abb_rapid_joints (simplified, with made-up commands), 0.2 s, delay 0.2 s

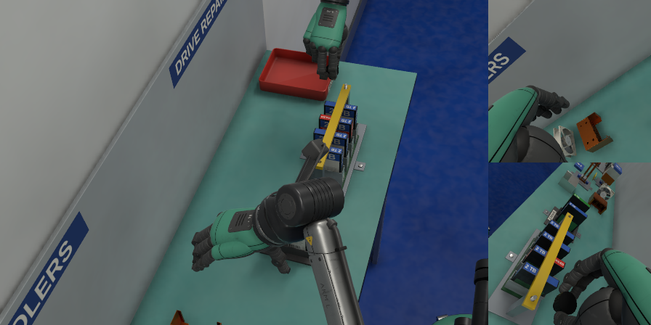R joints -42 122 44 75 149 -79 -82, 521 -334 169, -1 0 -100, 8 100 0, 20, tips 15 29 124, 24 64 125, 6 64 125, -10 43 56, -22 42 51. L joints 92 53 -51 110 68 -99 46, 524 212 272, 0 0 -100, -100 0 0, 96, tips 15 12 123, 21 -106 124, 4 -106 125, -13 -107 122, -28 -104 102. Torso joints 222. Camera 304 638 1044, 27 -59 -76, -94 -32 -9
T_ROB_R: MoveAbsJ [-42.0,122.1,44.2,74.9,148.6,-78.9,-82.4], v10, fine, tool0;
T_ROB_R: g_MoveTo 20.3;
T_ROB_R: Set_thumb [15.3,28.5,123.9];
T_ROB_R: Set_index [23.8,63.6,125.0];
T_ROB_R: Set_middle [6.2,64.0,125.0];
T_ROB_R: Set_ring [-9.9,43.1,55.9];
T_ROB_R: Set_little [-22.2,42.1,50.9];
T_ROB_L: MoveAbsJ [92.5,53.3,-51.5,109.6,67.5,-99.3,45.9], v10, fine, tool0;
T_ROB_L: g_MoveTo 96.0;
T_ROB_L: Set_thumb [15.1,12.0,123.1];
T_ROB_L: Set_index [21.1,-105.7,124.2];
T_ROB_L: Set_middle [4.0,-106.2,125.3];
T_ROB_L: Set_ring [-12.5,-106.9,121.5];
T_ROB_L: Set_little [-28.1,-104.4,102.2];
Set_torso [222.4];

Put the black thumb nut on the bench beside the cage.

T_ROB_R: MoveAbsJ [-46.0,126.8,43.7,67.6,150.3,-69.1,-72.0], v150, fine, tool0;
T_ROB_R: g_MoveTo 5.3;
T_ROB_R: Set_thumb [17.1,44.6,119.0];
T_ROB_R: Set_index [22.7,55.6,123.0];
T_ROB_R: Set_middle [6.0,57.3,122.3];
T_ROB_R: Set_ring [-10.0,43.4,55.9];
T_ROB_R: Set_little [-21.8,42.2,50.9];
T_ROB_L: MoveAbsJ [92.5,53.3,-51.5,109.5,67.5,-99.2,45.9], v10, fine, tool0;
